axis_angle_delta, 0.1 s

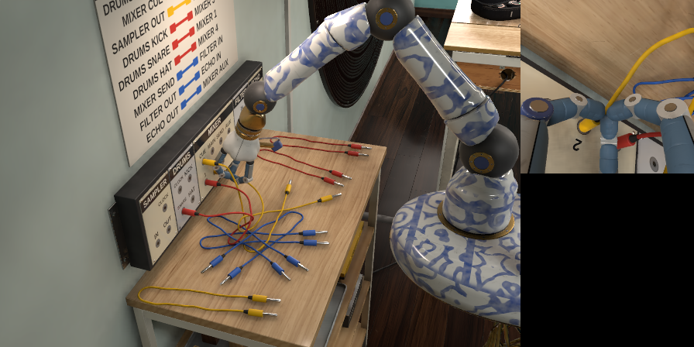R 638 24 92, 38 0 -93, -13 99 -5, 0, tips 0 -11 132, 7 4 132, -3 4 132. Base. Camera 90 1079 896, 33 -76 -56, -93 -37 -5

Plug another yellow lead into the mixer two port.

position: 0.1 0.1 -0.1; rotation: 0.23 0.05 0.97 0.2; gripper: 0.9; thumb: 0.0 -0.5 0.0; index: 0.5 0.3 0.0; middle: -0.9 0.3 0.0
base: 0.0 0.0 0.0
